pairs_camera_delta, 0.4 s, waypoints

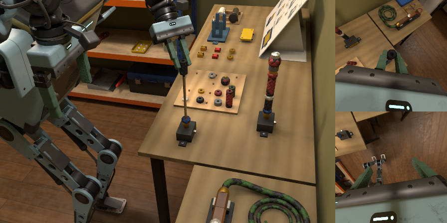R -191 -36 668, 7 78 62, -29 61 -74, 110. L 41 -135 931, 32 95 0, -91 30 -28, 22. Base. Camera 741, -7 -78 -62

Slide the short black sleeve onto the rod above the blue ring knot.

L: position x=+8 y=+82 z=+65 grip=-22
